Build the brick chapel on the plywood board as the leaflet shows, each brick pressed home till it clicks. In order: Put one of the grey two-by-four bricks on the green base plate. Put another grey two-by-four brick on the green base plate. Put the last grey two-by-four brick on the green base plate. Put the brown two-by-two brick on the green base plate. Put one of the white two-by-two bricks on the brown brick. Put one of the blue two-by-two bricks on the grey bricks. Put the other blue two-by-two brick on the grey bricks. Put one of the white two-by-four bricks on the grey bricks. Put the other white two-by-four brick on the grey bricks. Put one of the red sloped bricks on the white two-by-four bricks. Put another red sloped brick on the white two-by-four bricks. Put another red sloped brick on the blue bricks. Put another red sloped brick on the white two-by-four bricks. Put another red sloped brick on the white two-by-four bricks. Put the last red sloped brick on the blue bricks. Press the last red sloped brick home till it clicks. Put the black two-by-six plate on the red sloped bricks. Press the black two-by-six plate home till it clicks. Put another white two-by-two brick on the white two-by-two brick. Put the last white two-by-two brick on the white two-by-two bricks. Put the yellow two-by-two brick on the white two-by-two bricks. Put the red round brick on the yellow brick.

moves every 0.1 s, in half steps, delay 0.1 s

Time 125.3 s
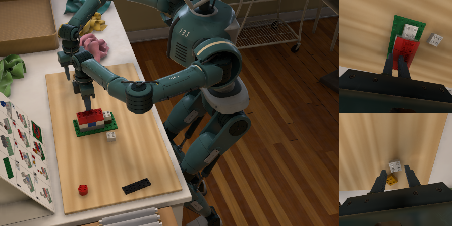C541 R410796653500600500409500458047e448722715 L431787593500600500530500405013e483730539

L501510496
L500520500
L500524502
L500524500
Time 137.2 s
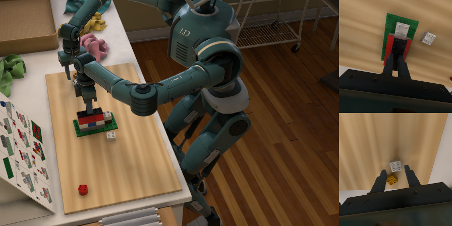C541 R411795653499600500409499458047e448722714 L433786587499600500530500405013e486729535

L503504495502500498533
L505490493
L511480490
L529480476500504502500
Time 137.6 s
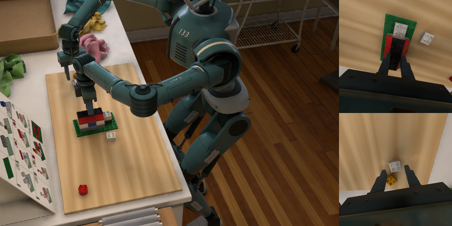C541 R410796653500600500409500458047e448722715 L434785586500600500530500405031e487729534

L548490456500508500500
L566500438500510500500
L573510435500510500500
L561532448500510498500
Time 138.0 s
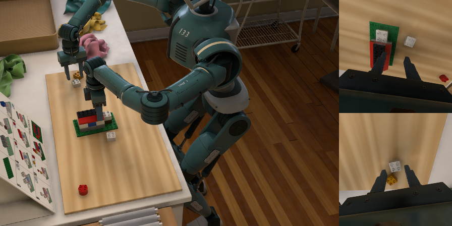C541 R410795653500600500409500458047e448722715 L443783578499600500525500403046e496728524

L539552466500510498500
L523552478500508498500
L512536488500504500500
L505518495500502500500
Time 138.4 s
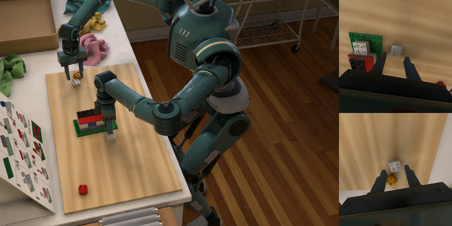C541 R410796653500600500409500458047e448722715 L453792569500600500518500402046e505732516

hold
hold
hold
L500512502e496496503
L502526502
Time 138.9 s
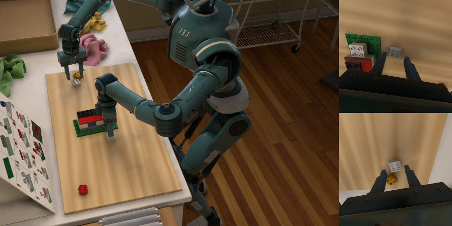C541 R410796653500600500409500458047e448722715 L454794569500600500518500402046e506733515

L502534502
L502534502
L500524500
L500514500500500500471
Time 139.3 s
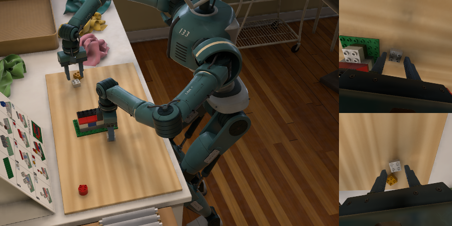C541 R410796653500600500409500458047e448722715 L454800569500600500518500402046e505734516

L500508500
hold
hold
hold
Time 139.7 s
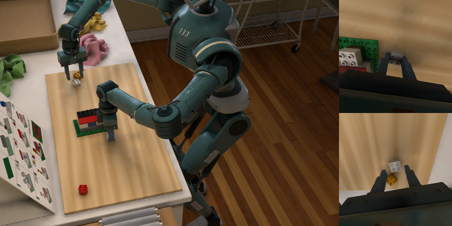C541 R410796653500600500409500458047e448722714 L454802569500600500518500402031e505735516

L500486500
L500466500
L497436509500498500500
L495414521500496500500
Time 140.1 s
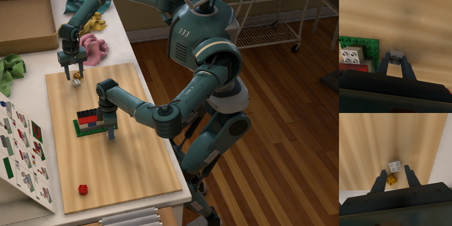C541 R410796653500600500409500458047e448722714 L454800569500600500518500402030e506734516

L489416538500494500500
L486434555500490500500
L483462573500486500500
L480486586500486500500
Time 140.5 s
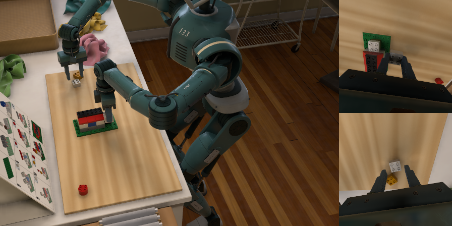C541 R410796653500600500409500458047e448722714 L453783575500600500521500402030e500727519

L482498571500490500500e451490552
L489500546500494500500e472492530
L497500521
hold
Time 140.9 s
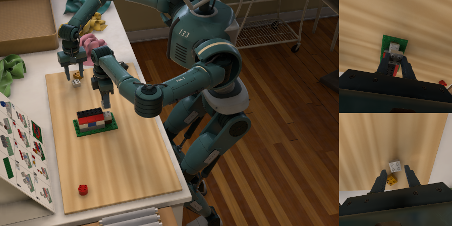C541 R410796653500600500409500458047e448722715 L449780592500600500530499405030e490725529

L500504500
hold
L500500500500498500500
L502508500
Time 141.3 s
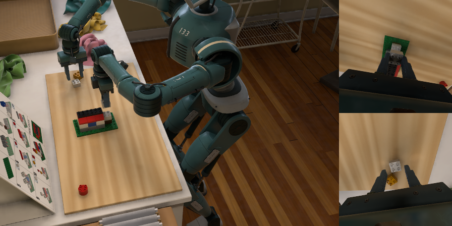C541 R410796653500600500409500458047e448722714 L449780592500600500530500405030e490725530

L502520500
L502536498
L500544500
L500538500
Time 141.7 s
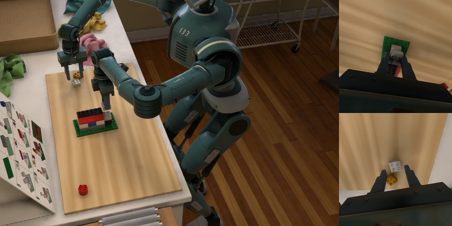C541 R410796653500600500409500458047e448722714 L449784592500600500531500405030e490727530

L498526500
L500514500
L504506501
L502506502
